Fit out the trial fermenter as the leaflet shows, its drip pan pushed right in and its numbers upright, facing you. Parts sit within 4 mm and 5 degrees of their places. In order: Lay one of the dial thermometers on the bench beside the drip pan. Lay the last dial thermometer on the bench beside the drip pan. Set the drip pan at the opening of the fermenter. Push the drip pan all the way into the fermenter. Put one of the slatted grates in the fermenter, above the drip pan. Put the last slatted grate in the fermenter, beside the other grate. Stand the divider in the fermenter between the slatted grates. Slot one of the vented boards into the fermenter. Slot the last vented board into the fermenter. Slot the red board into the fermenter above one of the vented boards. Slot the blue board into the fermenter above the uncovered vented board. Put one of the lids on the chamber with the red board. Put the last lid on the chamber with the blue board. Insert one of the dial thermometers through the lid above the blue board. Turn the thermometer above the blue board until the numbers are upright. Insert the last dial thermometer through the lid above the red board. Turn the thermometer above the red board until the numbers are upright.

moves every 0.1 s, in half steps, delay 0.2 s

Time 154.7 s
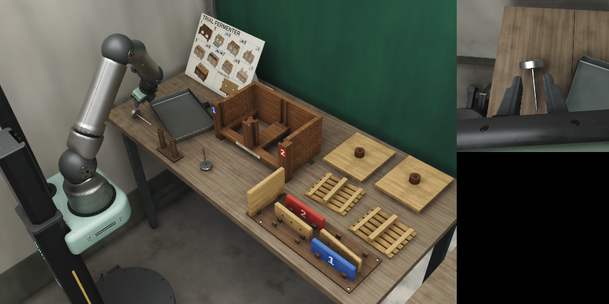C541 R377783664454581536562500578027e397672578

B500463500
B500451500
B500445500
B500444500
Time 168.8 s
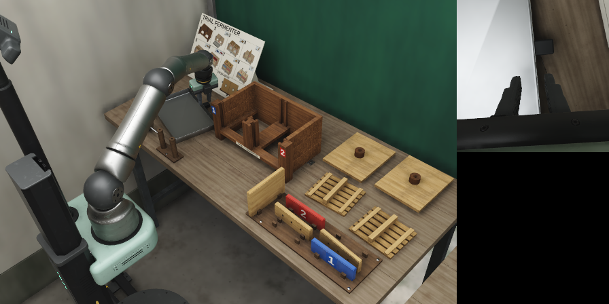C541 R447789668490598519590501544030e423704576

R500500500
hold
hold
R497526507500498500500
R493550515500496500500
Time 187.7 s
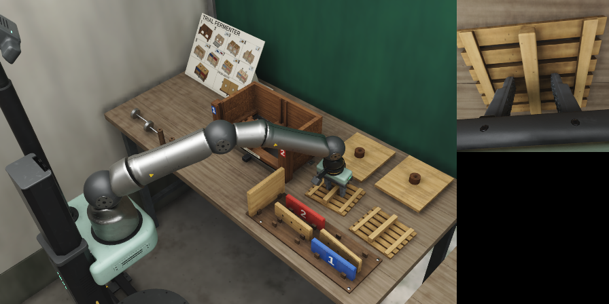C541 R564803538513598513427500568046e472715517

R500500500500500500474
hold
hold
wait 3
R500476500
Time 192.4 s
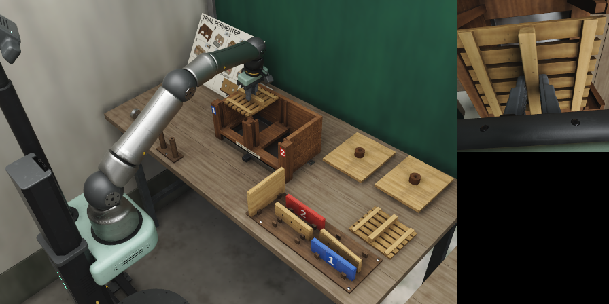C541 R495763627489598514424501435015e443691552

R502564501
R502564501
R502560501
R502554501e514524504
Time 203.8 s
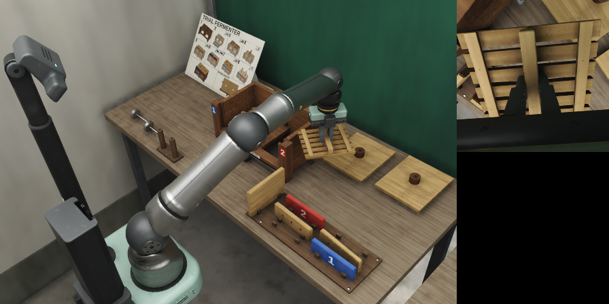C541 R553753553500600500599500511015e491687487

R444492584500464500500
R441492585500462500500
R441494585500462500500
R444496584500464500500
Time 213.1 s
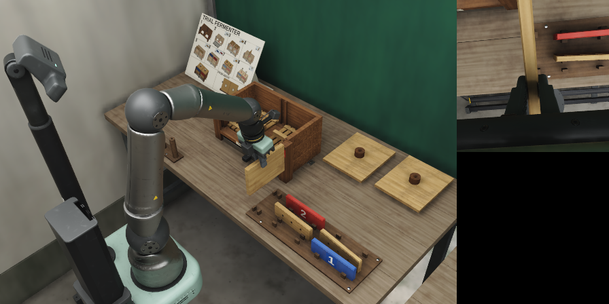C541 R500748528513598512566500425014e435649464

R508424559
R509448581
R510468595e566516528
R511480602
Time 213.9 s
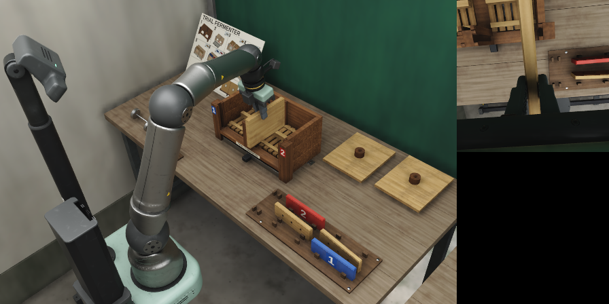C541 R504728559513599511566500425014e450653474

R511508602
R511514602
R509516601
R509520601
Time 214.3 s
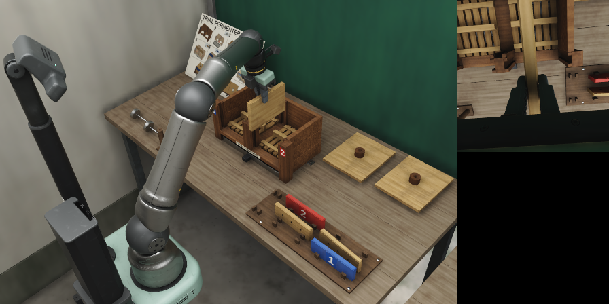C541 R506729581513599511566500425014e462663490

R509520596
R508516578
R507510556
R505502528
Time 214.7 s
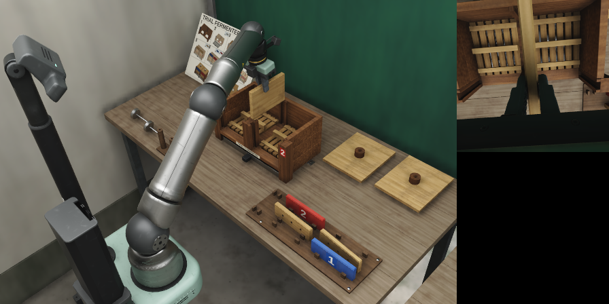C541 R508734603513599511566500425014e467679510

R500500509
hold
hold
R501510498
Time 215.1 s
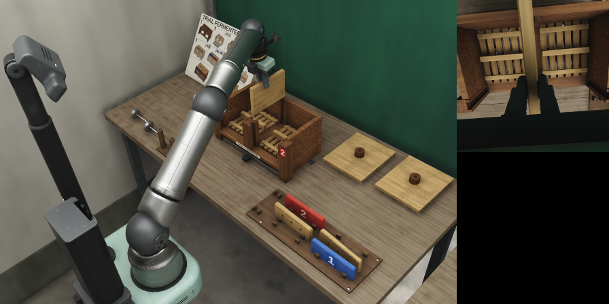C541 R508735608513598512566500425014e467687518

R501522498
R501528498
R500530500
R500540500
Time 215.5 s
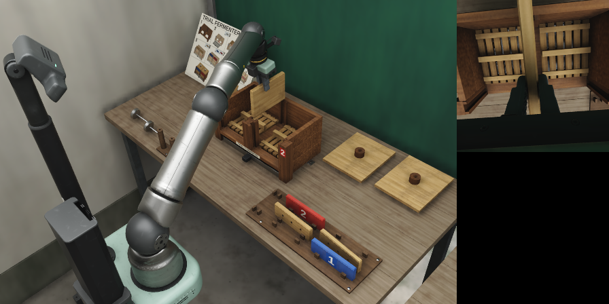C541 R509738608513598512566500425014e468687517

R500554500
R500562500
R500564500
R500564500e514510498
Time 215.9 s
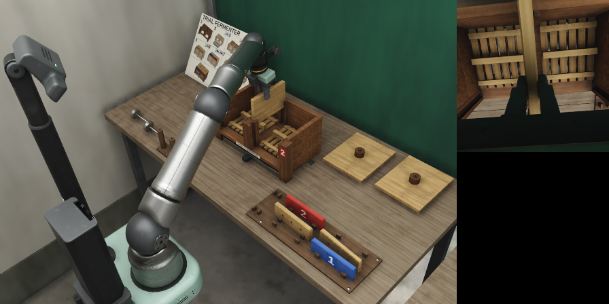C541 R509750608513598512566500425014e469687517

R501562498e516512499
R500552500
R500542500
R500530500
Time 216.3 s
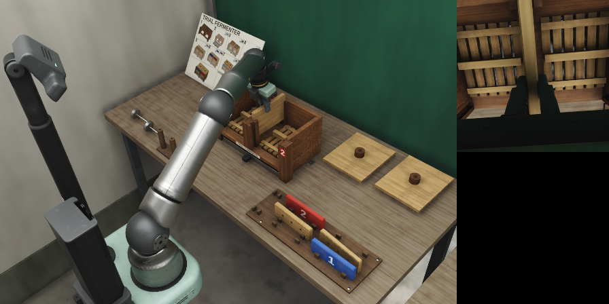C541 R509763608513598512566500425014e471689517

R500518500
R498508499
hold
R500502500
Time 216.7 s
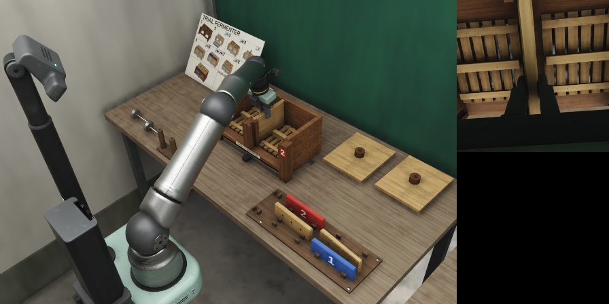C541 R509768608513598512566500425014e472691518

hold
R500502500500500500522
hold
R500502500
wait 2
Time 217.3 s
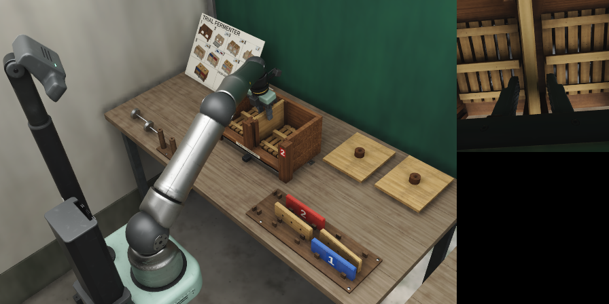C541 R509769608513598512566500425036e472691518

hold
R500470500
R502438496
R506422477502508501500
R514428454501516503500
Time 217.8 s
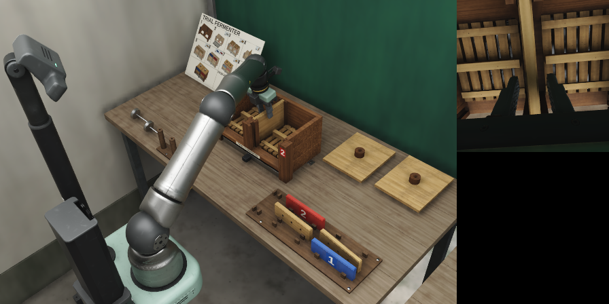C541 R509764608513598512566500425036e472690517

R525458426500526504500
R532492407501532507500
R536508398501536507500
R534508397501536507500e505460432
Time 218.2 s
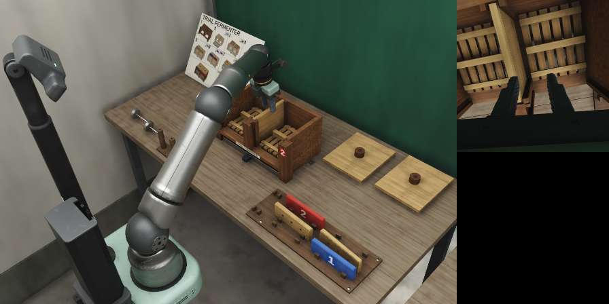C541 R513753596513599511555502416036e471681509

R533510399501536507500e503466435
R536510398501536507500e498468442
R533510399499534506500e495470447
R533514399499534506497e495474449
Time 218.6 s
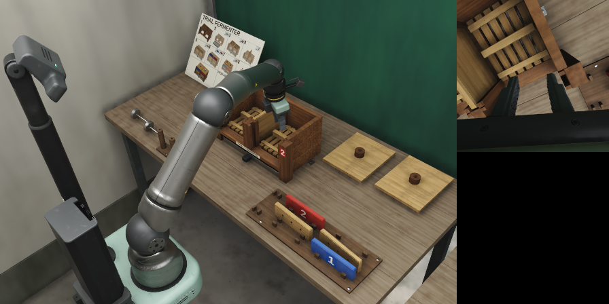C541 R521755570510599509526506404036e471670491

R532516400499536506500e495480454
R532518400500536504500
R535518399500536504500
R535520399499536506500
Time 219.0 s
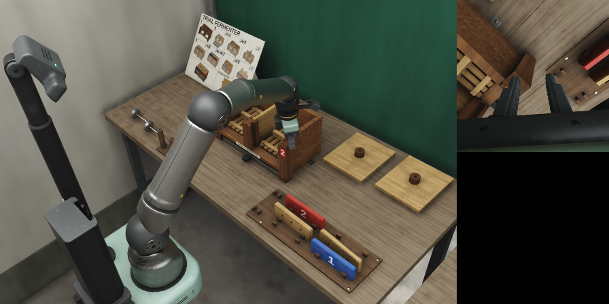C541 R528758551508599507502507400033e470666483

R532522400499536506500
R532524400498536504500
R531526402498536504500
R533530403499534506500
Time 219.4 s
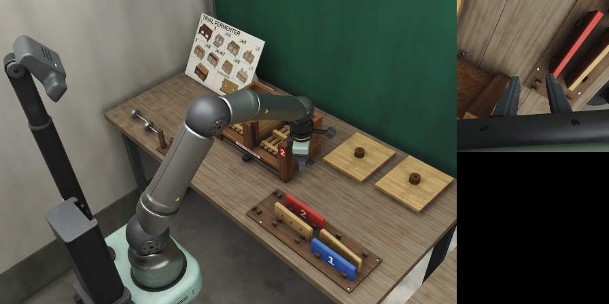C541 R536763526506600505471506404033e470663473

R534530401498534504500
R532530400498536504500e519506469
R531530402498536504500
R534532401498536504497
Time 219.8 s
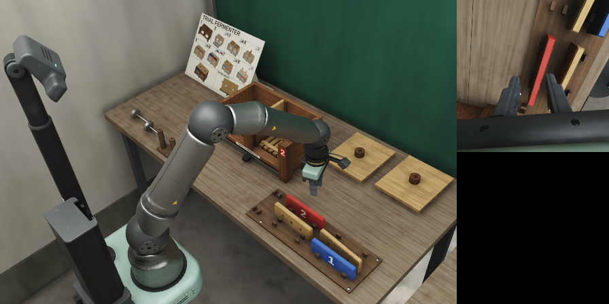C541 R543770504503600503447504416033e473663467

R532532405497536503500
R532530407497534503500
R524524423499528502500
R517518444499520502500
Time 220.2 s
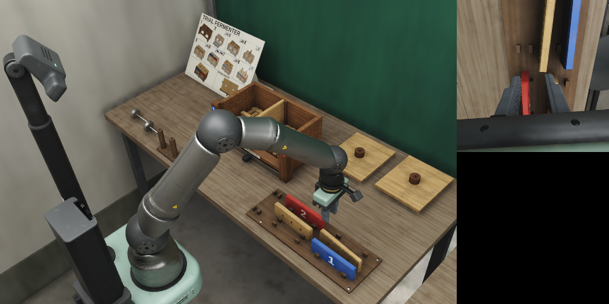C541 R550777483501600501426501433030e478667462

R509508471497510501500
R504502491
hold
hold
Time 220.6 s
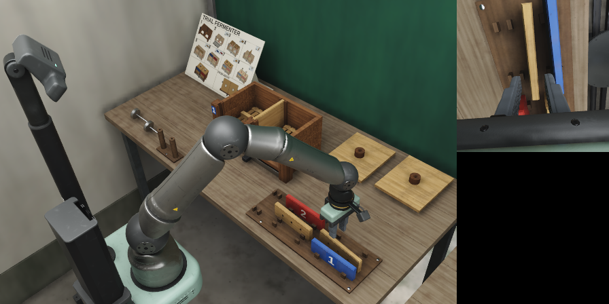C541 R553779475500600500420500441030e480668460

hold
hold
hold
R499500502
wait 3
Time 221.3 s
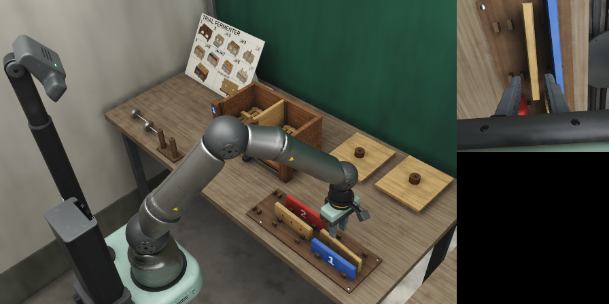C541 R552779475500600500420500440030e480668460

R500528500
R497556501
R499566502
R500558500
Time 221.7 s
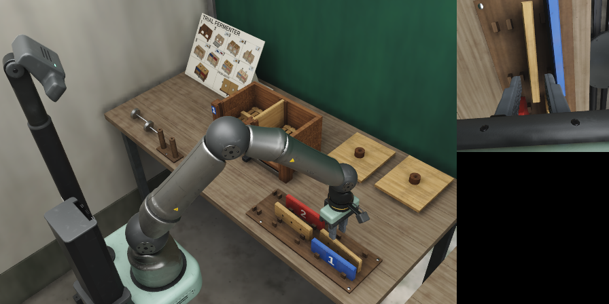C541 R552783475500600500420500440030e481669460

R500542500e520520494
R498526499e512512492
R498512499e505506498
Re502502501
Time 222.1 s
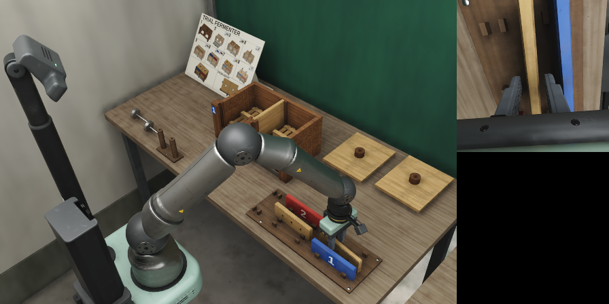C541 R552795476500600500420500440030e488675460

hold
R500500500500500500470
hold
hold
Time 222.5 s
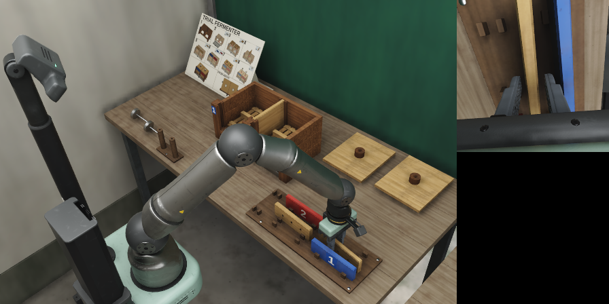C541 R552795476500600500420500440019e488675460

hold
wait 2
R500476500
R500448500
R497424507
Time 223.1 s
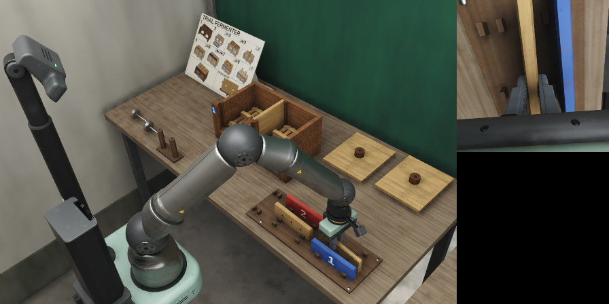C541 R552795476500600500420500440014e488675460

R494412519
R481420546
R468440571500498500500
R461454586
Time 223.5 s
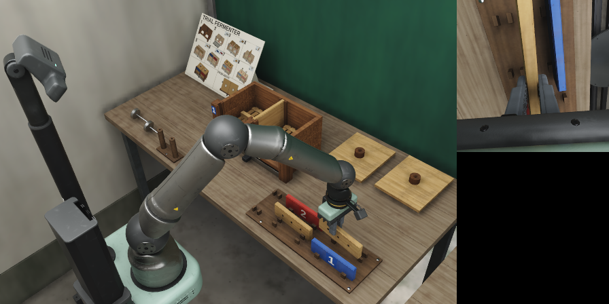C541 R550776481500600500420500440014e478666462

R459456589500498500500
R459458589
R459460589502496501500
R459460589
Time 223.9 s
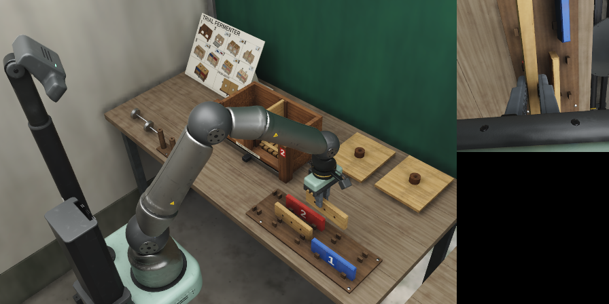C541 R541766500500600500421500439014e470662469

R458462591500498500500e479492521
R460462592
R460466592500498500500
R458470593
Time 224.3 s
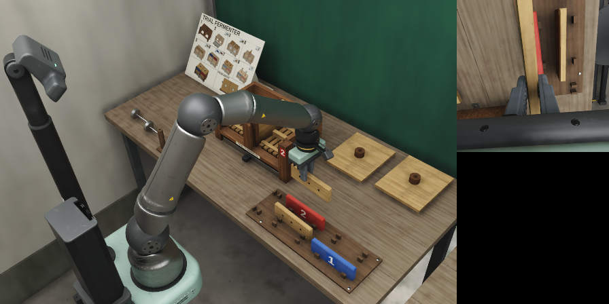C541 R533759517500600500422500438014e465660473

R458472593500496500500
R459474594
R459476595500498500500
R457478595500498500500
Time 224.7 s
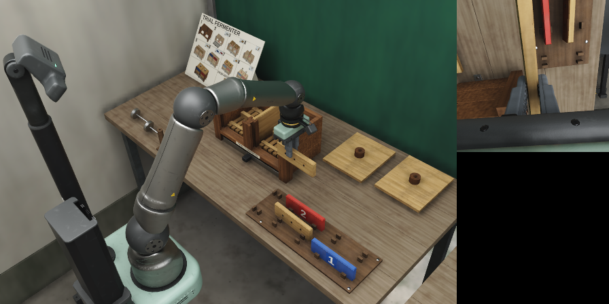C541 R523751540500600500423500436014e462660482

R457480595
R457482595500498500500
R457484595e506524545
R456486596500496500500
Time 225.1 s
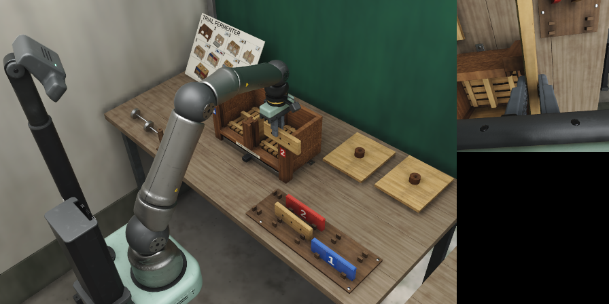C541 R513747561500600499424500435014e461664491

R461490590
R472512562
R487534529
R497528507
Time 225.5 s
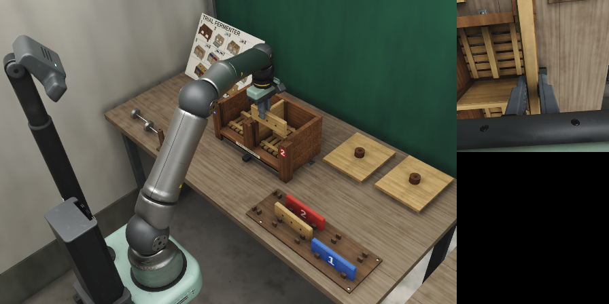C541 R505746580500600499425500434014e462670502

R499510502
hold
hold
hold
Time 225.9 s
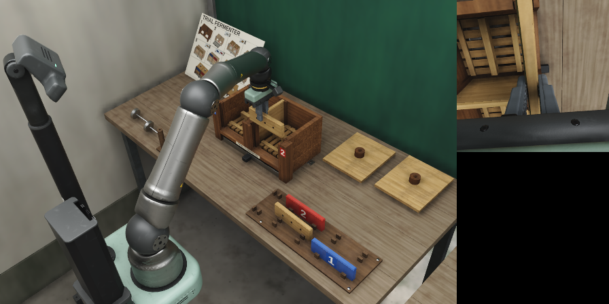C541 R505750581500600499425500434014e463671503

hold
R500512500
R500524500
R500528500
R500530500
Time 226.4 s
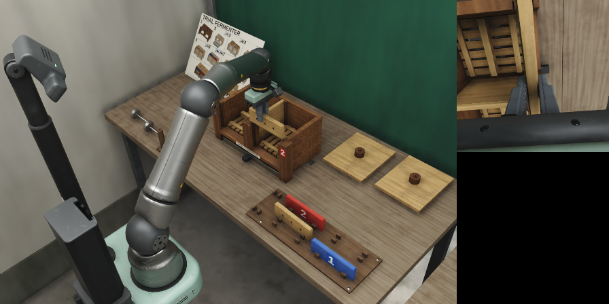C541 R505752581500600499425500434014e463671503

R500544500
R500556500
R500562500
R500564500
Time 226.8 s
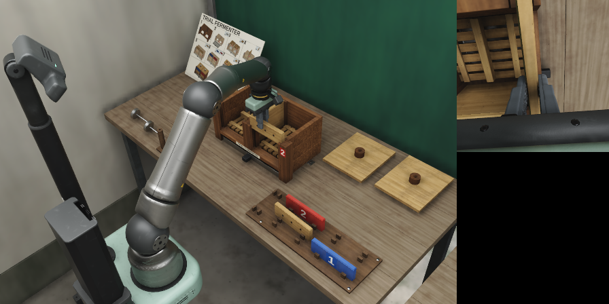C541 R505762581500600499425500434014e465674505

R502564501
R500562500
R500554500
R500542500e515516505
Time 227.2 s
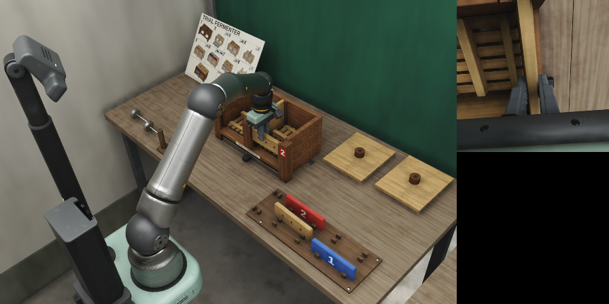C541 R505774581500600499425500434014e466677508

R500530500e513510501
R500518500e505506502
R498510499e501504503
hold
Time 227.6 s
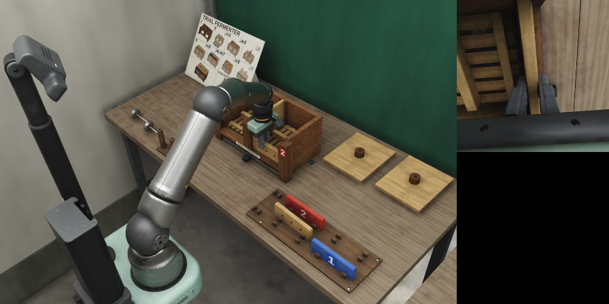C541 R505783581500600500425500434014e469680510

hold
R501500498500500500522
hold
hold
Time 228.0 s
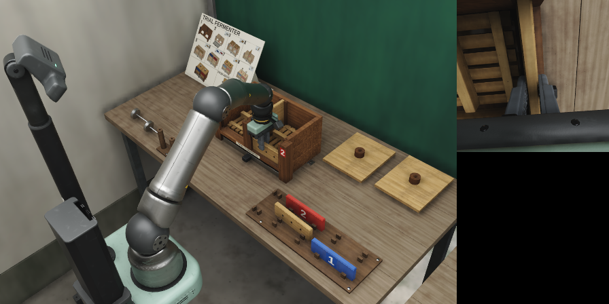C541 R505784581500600500425500434018e469681510

hold
hold
hold
R500472500
R500446496
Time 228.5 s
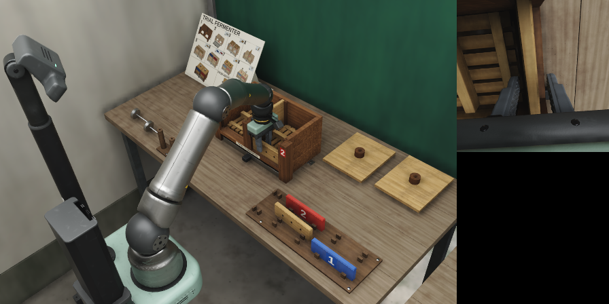C541 R505784581500600500425500434036e469681510

R495438467
R492448437
R486466415
R485484403500502500500
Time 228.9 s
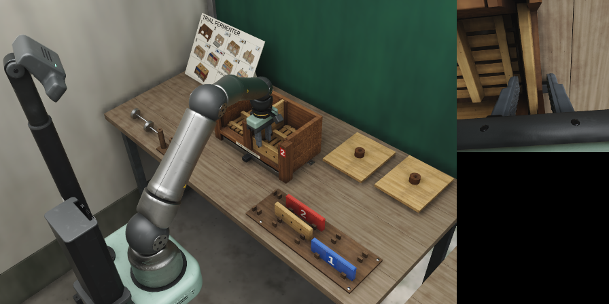C541 R504773576500600500425500434036e465672502

R487492398
R489494398499502502503
R496498399
R503502398
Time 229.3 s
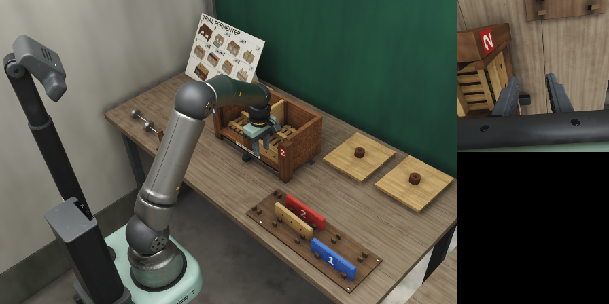C541 R501769554501600500424501435036e459661488

R513506398500502500500
R524512403
R537518409
R546524413500502500500e520502470
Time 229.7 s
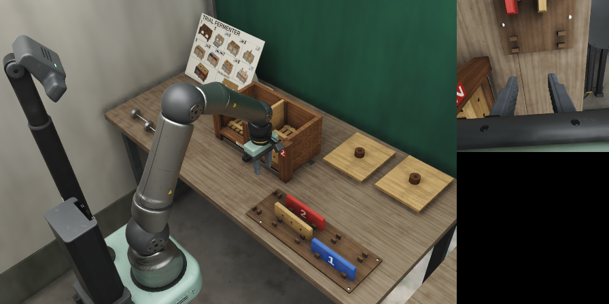C541 R502770535500600501424501435039e455657480

R555528418e532508473
R560530426
R552524444498502499500
R538520460
